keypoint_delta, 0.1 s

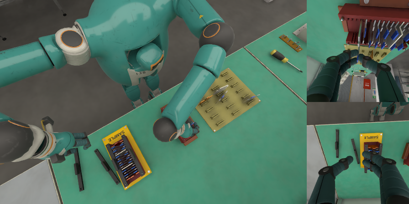R -266 477 22, 0 100 0, 85 0 53, 21, tips 0 -20 145, 12 18 147, -12 18 147. L 152 599 124, 55 80 23, -49 8 87, 0, tips 0 7 145, 12 -6 146, -12 -6 146. Base. Camera 713, -3 93 36, 100 3 0

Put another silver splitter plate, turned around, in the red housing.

R500500500496500497504500502t500500500i500501500m500501500 L497510498503497501503497501t500478486i500518491m500520490 B500500500
